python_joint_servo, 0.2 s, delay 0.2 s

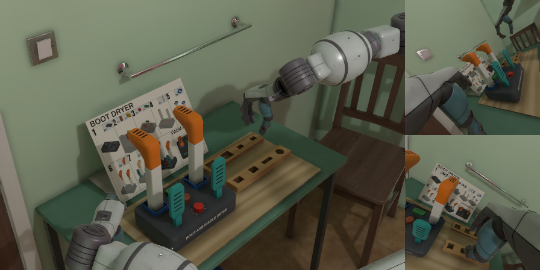R joints 86 56 -85 117 40 -87 90, 675 -261 292, 4 -3 -100, 88 -46 5, 40, tips 22 27 153, 30 88 154, 5 88 154. L joints 60 29 -27 55 96 -69 -71, 867 247 212, 18 -38 -91, -38 82 -42, 119, tips 22 14 152, 30 -130 154, 6 -130 154. Torso joints 553. Base. Camera 271 1013 1183, 34 -74 -58, -91 -42 0
right.servo_j([1.503, 0.977, -1.480, 2.039, 0.694, -1.522, 1.575])
right.gripper.move(0.040)
right.move_thumb(0.022, 0.027, 0.153)
right.move_index(0.030, 0.088, 0.154)
right.move_middle(0.005, 0.088, 0.154)
left.servo_j([1.039, 0.509, -0.470, 0.953, 1.678, -1.207, -1.247])
left.gripper.move(0.119)
left.move_thumb(0.022, 0.014, 0.152)
left.move_index(0.030, -0.130, 0.154)
left.move_middle(0.006, -0.130, 0.154)
torso.move(0.553)
base.move(0.000, 0.000, 0.000)

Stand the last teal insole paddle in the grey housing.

right.servo_j([1.483, 1.085, -1.476, 2.088, 0.699, -1.475, 1.541])
right.move_thumb(0.021, 0.027, 0.153)
right.move_index(0.031, 0.088, 0.154)
left.servo_j([1.040, 0.506, -0.471, 0.940, 1.678, -1.208, -1.254])
